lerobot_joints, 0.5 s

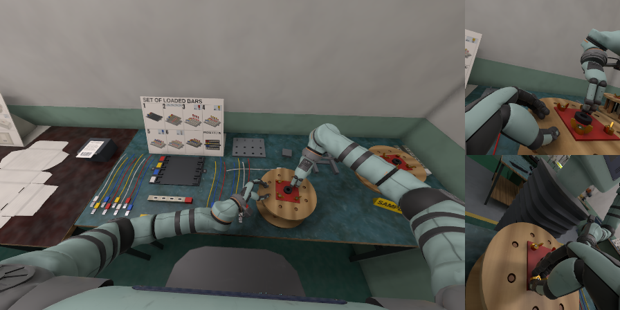R joints 44 48 -46 82 140 -119 -63, 401 -232 126, 0 0 -100, -74 67 0, 6, tips 13 30 105, 20 46 105, 6 51 106. L joints 27 23 -71 102 -26 -40 148, 363 -109 117, 13 -89 -44, -98 -6 -18, 23, tips 16 -24 103, 20 -60 105, 8 -61 105. Torso joints 385. Base. Head 3 49. Camera 76 4 664, 65 3 -76, 5 -100 0
{"right_j1.pos": 44.5, "right_j2.pos": 48.1, "right_j3.pos": -46.0, "right_j4.pos": 81.6, "right_j5.pos": 140.0, "right_j6.pos": -119.0, "right_j7.pos": -62.8, "right_grip.pos": 8, "right_thumb_x.pos": 12.8, "right_thumb_y.pos": 29.8, "right_thumb_z.pos": 104.6, "right_index_x.pos": 19.7, "right_index_y.pos": 46.2, "right_index_z.pos": 105.0, "right_middle_x.pos": 5.6, "right_middle_y.pos": 51.4, "right_middle_z.pos": 106.0, "left_j1.pos": 27.1, "left_j2.pos": 22.9, "left_j3.pos": -70.7, "left_j4.pos": 102.2, "left_j5.pos": -25.6, "left_j6.pos": -39.7, "left_j7.pos": 147.5, "left_grip.pos": 29, "left_thumb_x.pos": 16.2, "left_thumb_y.pos": -24.5, "left_thumb_z.pos": 103.4, "left_index_x.pos": 19.7, "left_index_y.pos": -59.8, "left_index_z.pos": 105.2, "left_middle_x.pos": 8.2, "left_middle_y.pos": -60.7, "left_middle_z.pos": 104.5, "t1.pos": 385.3, "forward.pos": 0.0, "left.pos": 0.0, "turn_left.pos": 0.0, "pan.pos": 3.0, "tilt.pos": 48.6}

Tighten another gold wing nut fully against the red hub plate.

{"right_j1.pos": 33.1, "right_j2.pos": 54.0, "right_j3.pos": -37.2, "right_j4.pos": 93.2, "right_j5.pos": 124.8, "right_j6.pos": -92.6, "right_j7.pos": -45.5, "right_grip.pos": 0, "right_thumb_x.pos": 13.9, "right_thumb_y.pos": 40.9, "right_thumb_z.pos": 101.2, "right_index_x.pos": 18.9, "right_index_y.pos": 43.1, "right_index_z.pos": 104.1, "right_middle_x.pos": 5.2, "right_middle_y.pos": 43.1, "right_middle_z.pos": 102.0, "left_j1.pos": 27.3, "left_j2.pos": 22.5, "left_j3.pos": -71.0, "left_j4.pos": 100.9, "left_j5.pos": -25.0, "left_j6.pos": -39.4, "left_j7.pos": 147.5, "left_grip.pos": 35, "left_thumb_x.pos": 13.0, "left_thumb_y.pos": -19.8, "left_thumb_z.pos": 104.5, "left_index_x.pos": 19.6, "left_index_y.pos": -60.1, "left_index_z.pos": 105.2, "left_middle_x.pos": 5.8, "left_middle_y.pos": -59.7, "left_middle_z.pos": 104.7, "t1.pos": 385.0, "forward.pos": 0.0, "left.pos": -0.1, "turn_left.pos": 0.0, "pan.pos": 2.9, "tilt.pos": 48.6}
